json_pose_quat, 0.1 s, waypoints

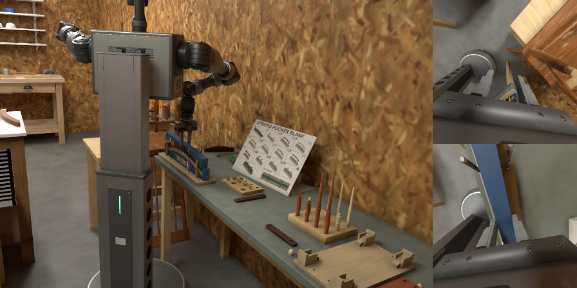R 316 -145 139, 5 4 -100, 64 -77 1, 32. L 447 316 307, 0 0 -100, 95 -32 0, 48. Base. Camera -1503 -619 667, 95 16 -27, 18 -98 5
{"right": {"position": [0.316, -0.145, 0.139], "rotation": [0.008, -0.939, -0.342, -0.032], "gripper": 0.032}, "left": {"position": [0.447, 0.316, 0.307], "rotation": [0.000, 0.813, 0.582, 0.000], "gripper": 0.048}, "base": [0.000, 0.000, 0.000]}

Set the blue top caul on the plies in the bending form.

{"right": {"position": [0.311, -0.149, 0.136], "rotation": [0.007, -0.941, -0.337, -0.026], "gripper": 0.000}, "left": {"rotation": [0.002, 0.814, 0.581, 0.004]}, "base": [0.000, 0.000, 0.001]}
